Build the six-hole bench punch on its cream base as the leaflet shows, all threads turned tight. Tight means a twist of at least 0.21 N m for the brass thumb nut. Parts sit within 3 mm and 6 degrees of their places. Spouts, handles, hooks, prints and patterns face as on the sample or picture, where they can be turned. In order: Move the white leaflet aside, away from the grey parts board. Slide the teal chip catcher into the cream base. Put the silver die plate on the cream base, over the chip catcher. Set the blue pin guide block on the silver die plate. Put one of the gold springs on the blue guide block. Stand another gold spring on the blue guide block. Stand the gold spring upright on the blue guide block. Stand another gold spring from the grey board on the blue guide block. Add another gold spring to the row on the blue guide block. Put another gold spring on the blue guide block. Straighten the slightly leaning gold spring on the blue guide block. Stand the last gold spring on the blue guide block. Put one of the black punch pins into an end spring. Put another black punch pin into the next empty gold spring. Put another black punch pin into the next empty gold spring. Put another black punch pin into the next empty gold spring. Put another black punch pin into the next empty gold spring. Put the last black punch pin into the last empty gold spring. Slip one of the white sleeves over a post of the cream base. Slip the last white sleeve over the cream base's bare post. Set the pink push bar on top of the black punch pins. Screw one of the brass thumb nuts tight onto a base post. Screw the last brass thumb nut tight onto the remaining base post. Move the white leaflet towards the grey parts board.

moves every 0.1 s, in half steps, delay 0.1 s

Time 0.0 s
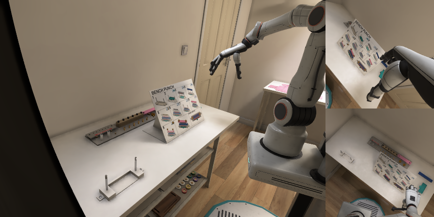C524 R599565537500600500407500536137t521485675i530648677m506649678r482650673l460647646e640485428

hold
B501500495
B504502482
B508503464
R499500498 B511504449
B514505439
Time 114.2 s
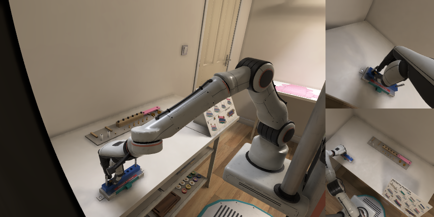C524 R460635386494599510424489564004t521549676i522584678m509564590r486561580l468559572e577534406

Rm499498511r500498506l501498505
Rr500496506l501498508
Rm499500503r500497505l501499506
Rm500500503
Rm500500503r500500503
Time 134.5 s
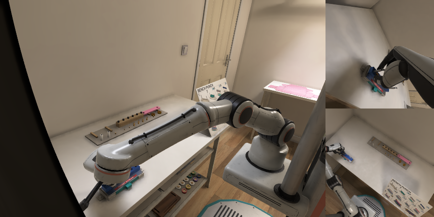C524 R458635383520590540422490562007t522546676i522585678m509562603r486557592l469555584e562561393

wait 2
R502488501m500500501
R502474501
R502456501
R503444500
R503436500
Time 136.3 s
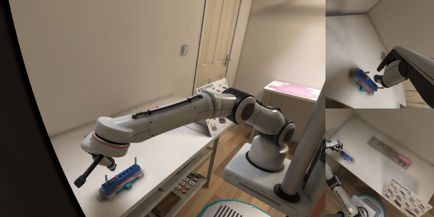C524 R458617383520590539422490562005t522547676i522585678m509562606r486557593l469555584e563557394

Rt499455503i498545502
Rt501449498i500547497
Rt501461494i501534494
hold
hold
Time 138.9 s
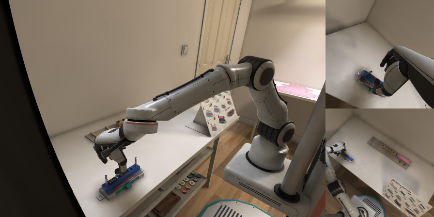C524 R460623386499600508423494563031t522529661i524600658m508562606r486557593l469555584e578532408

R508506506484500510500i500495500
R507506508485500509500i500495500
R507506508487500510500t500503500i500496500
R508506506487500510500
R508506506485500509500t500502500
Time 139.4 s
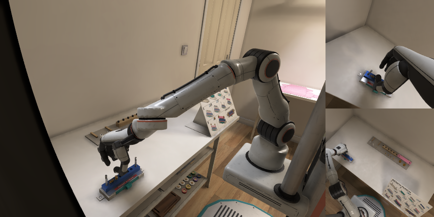C524 R460625387490599495423495564014t524541655i524591657m509562605r486557593l469555584e584526413

R507506508485500509500t500499499
R507508511487500510500t500500499i500497499m500500499r500501499l501500499
R507508508487500510500t500501500i500499500m501500500r500501500l501500500
R508508506485500509500t500502500i500498499m500501500
R508508506485502509500t500502500i500501500m500500501r500500501
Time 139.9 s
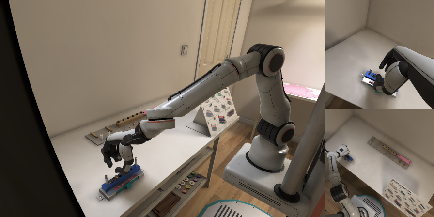C524 R461627388481597483423497564011t524543654i525588657m509561605r486557593l470556584e588522417

R507506508487502510500
R507508508487500510500
R507506508487500510500
R508508506487500510500
R506506505489500507500
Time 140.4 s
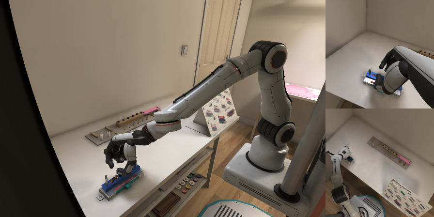C524 R462630389473592470424498565010t524544654i525589657m509561606r486557594l470555584e591520420

R505504504491500505500i500499500
hold
hold
hold
hold
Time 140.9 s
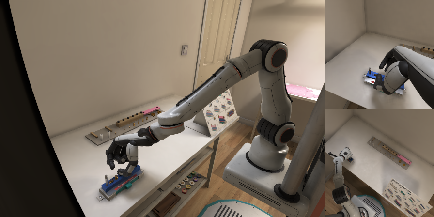C524 R462631389469588464424499565009t524544654i525588657m509561605r486557594l470555584e592519421

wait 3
R498504496
R493510492
R488518486500502500500
R486524482
R490530484
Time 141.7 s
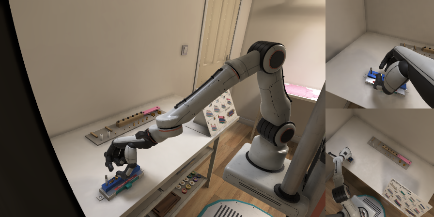C524 R461633388469588465424499565009t524544654i525588657m509561605r486557594l470555584e590521420

R497526495
R500520500
R502514501
R502506501
hold
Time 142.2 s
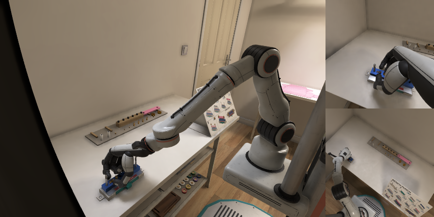C524 R459640385469588465424499565009t524544654i525588657m509561605r486557594l470555584e585524418

hold
hold
Rt500504500i500495500
hold
Rt500504500i500495500
Rt500503500i501495500
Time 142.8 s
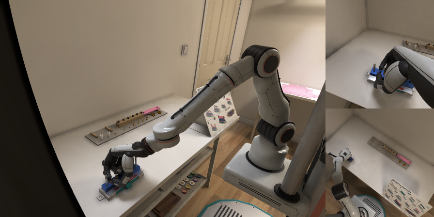C524 R459640385469588465424499566004t524548654i525584657m509561605r486557594l470555584e585524418

Rt500503500i501495500
Rt500503500i501495500
Rt500503500i500495500
Rt500504500i500495500
Rt500504500i500495499
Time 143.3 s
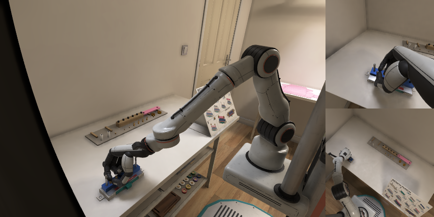C524 R459640385469588465424499566000t524552655i526578657m509561605r486557594l470555584e585524418

Rt500500499i500498498
Rt501502498i501496497m500501497r500500497l500500498
Rm500499495r500500496l500500496
Rt501504498m500500495r500500496l501500496
Rt500503499i500497499m500500495r500500496l501501496
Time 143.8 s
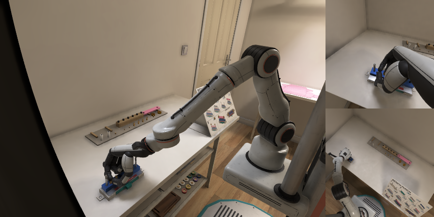C524 R459640385469588465424499566000t525552654i527576656m509561602r486557590l470556582e585524418

Ri500498500m500500496r500500496l501501496
Rm500501496r500501497
Rt500502499m500501498r499502498l500501499
R502496501
R502490501
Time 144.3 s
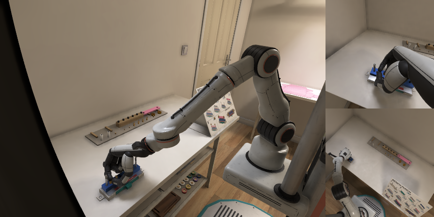C524 R459640385469588465424499566000t524552654i526576657m509562596r486558586l470557577e585524418

R502480501
R502470501
R502464501
R503460502501500498500
R508456512505500494500
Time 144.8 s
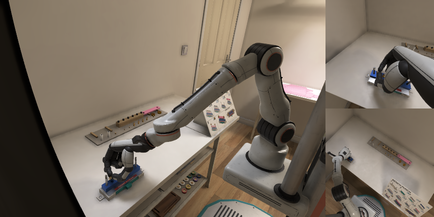C524 R459634386469588465425499566000t524552654i526576657m509563596r486559586l470557578e588522419

R517458526514498488500
R523460541521494483500
R528466548525494479500t500503499
R533472552527494478500t500504499i500497498m500500499r500501498l500500499
R535478553529492477500i501497498m500500497r500501497l500500498
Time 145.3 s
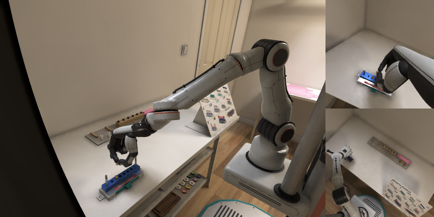C524 R465624396482596480422499563000t524552654i526576657m509563596r486559586l470557578e593519421

R532482553530492475500t501504498i501496498m500501496r500501497l500501497
R532486556531494476500t501505498m500501496r500501497l501501497
R533492555531494476500m500501497r500501497l501501497
R533498555531494476500m500500497r500501497l500501498
R532504556533494478500
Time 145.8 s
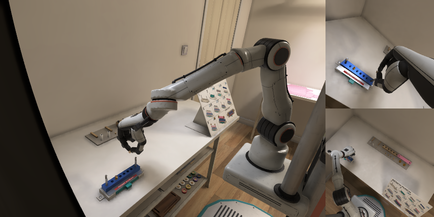C524 R475621411503600506418499558000t524552655i527576657m509564591r486560581l469559573e595518422

R533512555532494479500
R533520555533494481500
R533526555533494481500
R533532555535494479500
R535536556535494479500
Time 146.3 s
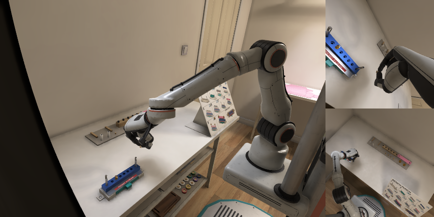C524 R484625427520592534415499553000t525553655i527576657m509563589r486560580l469559573e592520421

R536544554533492481500
R536548554533492481500
R535550556535494482500
R533550552534494483500
R530548546530494485500
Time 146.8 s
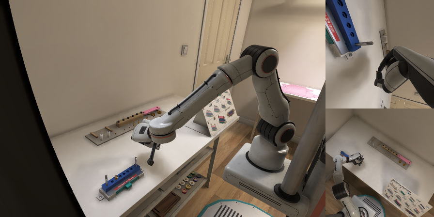C524 R494636443532573561412500548000t525553655i527576657m509563589r486560580l469559573e585524419

R526542538524494489500
R520532529517496491500t500504498i500497498
R514520518512498494500t500502498i500499499m500500502r500500501l501499501
R508510512507498498500m500499504r500499503l501499503
Rm500499505r500499504l501498503
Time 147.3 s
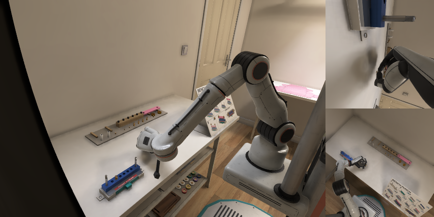C524 R499644452536558573410500544000t524552654i526576657m509563590r486560580l469559573e577530416

R502500501m500499504r500499504l501499503
hold
Rm500500502l501500502
hold
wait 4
R502502501501500498500
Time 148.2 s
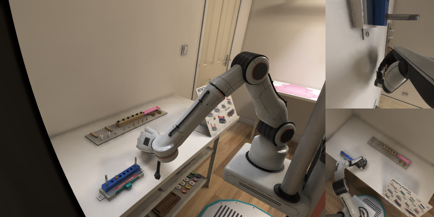C524 R499645452536558574410500544000t524552654i526577657m510562596r486559585l470557578e577530416

R502508501501500496500
R502510501
R500510503501500498500
R502508501
R500506500
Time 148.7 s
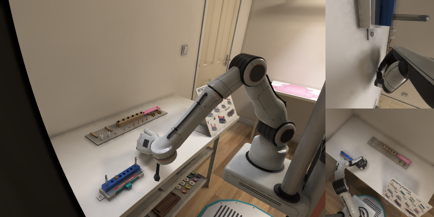C524 R499647452537556574410501544000t524552654i526577657m510562596r486559585l470557578e575532416

R500502500
hold
hold
Rt501501500
Rt500501500i500499500
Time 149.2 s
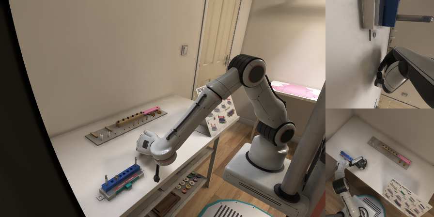C524 R499648452537556574410501544000t524552654i526577657m510562596r486559585l470557578e574532415

Rt500499500i500501500
Rt500499500i500502500
R503498500t500497500i500503500
Rt500494500i499508500m500500503r500499502l500499502
Rt500492500i498510500r500500503
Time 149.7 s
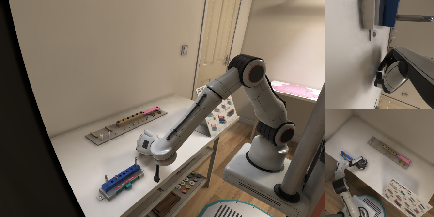C524 R499648452537556574410501544000t524550654i526579657m510562596r486559585l470557578e575532415

Rt500495501m499500503r500500503l500499502
Rm499500503r500500503l500500502
Rm500500503r500500503l500500502
Rt500501500m500500503r500500503l501500502
Rm500500503r500500503l501500502
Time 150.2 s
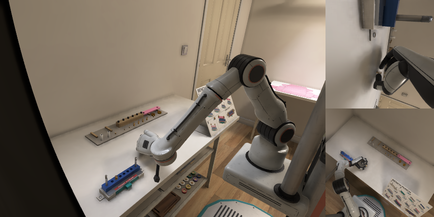C524 R499648452537556574410501544010t524544655i525589657m509562601r486558591l469556582e575532415

Rm500500503l501500502
Rm500500503r500499502l500500502
Rl500499502
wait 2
R502490501
R502478501
R502464501
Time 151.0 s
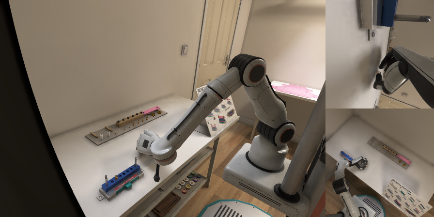C524 R499647452537556574410501544009t524545655i525589657m509562605r486557594l469555585e575532415

R503458500
R503462500
R502472501
R502486501
hold
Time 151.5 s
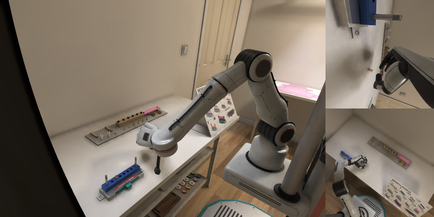C524 R499638452537556574410501544009t524545655i525589657m509562605r486557594l469555585e580528417

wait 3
Rt500499501i499502502
Rt500489511i497514513
Rt500473521i496536521
Rt500455520i496550516
Rt500452509i500541505
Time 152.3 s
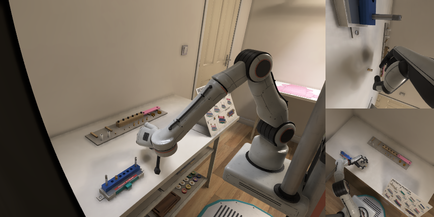C524 R499638452537556574410501544020t524539662i522598666m509562605r486557594l469555585e580528417

Rt498467500
Ri502508498
Rt498495498
hold
hold
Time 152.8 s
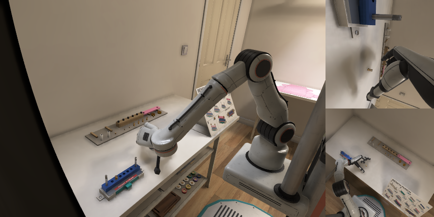C524 R499638452537556574410501544098t522485676i522648676m509562605r486557594l469555585e580528417

hold
hold
hold
R502496501496502502500t500510502i500490502
R503496502493502505500t500516502i500485502
R503494502491504508500t500517501i500484501
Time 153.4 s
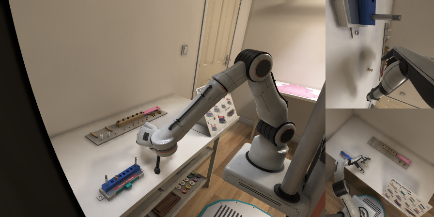C524 R499638452537557573410501544097t522486675i522646677m509562605r486557594l469555585e580528417

R503492502488504508500t499513500i499488500
R502492501487504510500t499512500i499489500
R504494501487504510500t500514500i500488500
R502492501487504510500t500513500i500488500
R503492502487504510500t500511500i500489500
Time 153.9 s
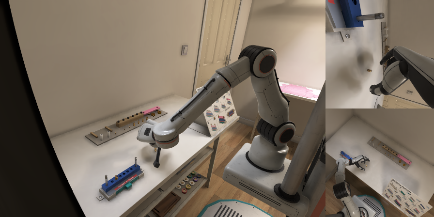C524 R499637452535566567412499547064t521508677i521625678m509562605r486557594l469555585e584524420

R503492502487504510500t500510500i500488500
R503494502487504510500t500509500i500488500
R503494502487504510500t500509500i500488500
R503494502487504510500t500509500i500487500
R503492502487502510500t500509500i500487500
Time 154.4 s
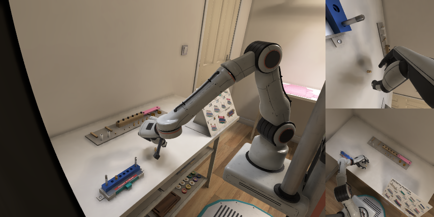C524 R499636452530577556414497551035t521526677i521604678m509562605r486557594l469555585e589521423

R503494502487502510500t500510500i500487500
R503494502487504510500t500510500i500492500
R503494502487504510500t500510500i501494500
R503494502487504510500t500503500
R506494502488504511500t500502499i501493498m500500499r500500499l501500499
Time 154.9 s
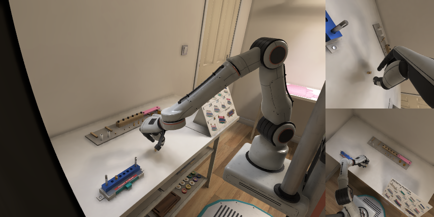C524 R499636452525585546416496553014t521540677i522588678m509562605r486557594l469555585e595517426

R503494502488504511500t500501500i500498500m500500501r499500500l501500500
R503494502487504510500t500504500
R503494502488502511500r500500501
R506494502487502513500t500501500
R506494502488504511500t500502500
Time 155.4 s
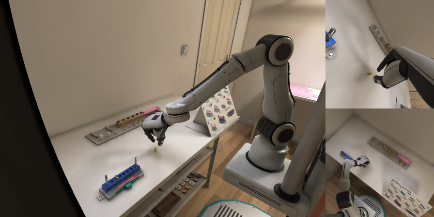C524 R499635452516593534418493557007t522546677i522585678m509562606r486557594l470555585e601515429

R505494504488504511500
R503496502488502511500
R503496502488502511500
R505494504488504511500
R505494504487504513500
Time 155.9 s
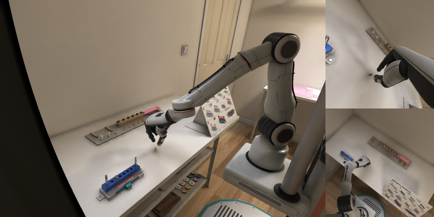C524 R499634451507597523420491560005t522547676i522585678m509562606r486557594l470555585e607513431

R504496501488502511500
R503496502488502511500
R505496504488502511500
R505494504488502511500
R504496501490502510500
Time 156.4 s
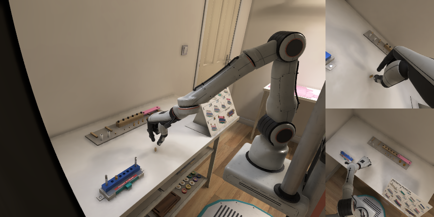C524 R499634451498599513423490563005t522547676i522585678m509562606r486557594l470555585e613511433

R503496502494502508500
R504500501498502503500
hold
R500498500
hold
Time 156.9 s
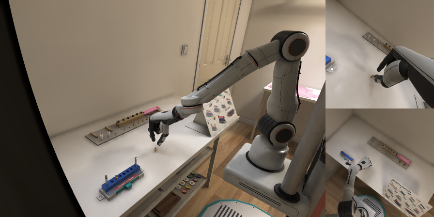C524 R500633451492599507425489565005t522547676i522585678m509562606r486557594l470555585e616511433

hold
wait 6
R502504501
R502512501
R503524500499498502500
R503532500
